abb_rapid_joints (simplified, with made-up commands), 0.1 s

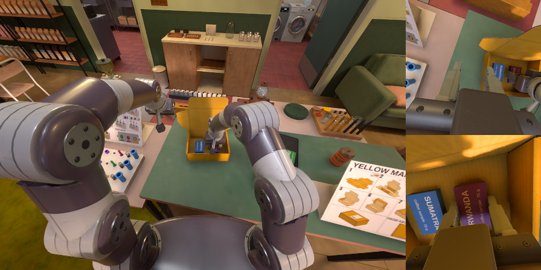R joints -18 29 25 86 -8 28 25, 512 -60 24, 21 -1 -98, -1 -100 0, 49. L joints -6 6 1 110 -3 30 7, 506 150 256, 53 -3 -85, -3 -100 1, 40. Torso joints 578. Base. Head 0 49. Camera 21 0 679, 66 0 -75, 0 -100 0
T_ROB_R: MoveAbsJ [-17.8,29.1,25.4,86.2,-8.3,28.2,25.3], v10, fine, tool0;
T_ROB_R: g_MoveTo 49.4;
T_ROB_L: MoveAbsJ [-5.8,6.0,1.2,110.2,-3.2,30.5,6.6], v10, fine, tool0;
T_ROB_L: g_MoveTo 40.2;
Set_torso [578.2];
Set_base [0.0,0.0,0.0];
Set_head [0.0,48.7];

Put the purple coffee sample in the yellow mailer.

T_ROB_R: MoveAbsJ [-17.7,29.2,25.3,86.0,-8.2,28.4,25.0], v10, fine, tool0;
T_ROB_R: g_MoveTo 62.4;
Set_base [-0.1,0.1,0.0];
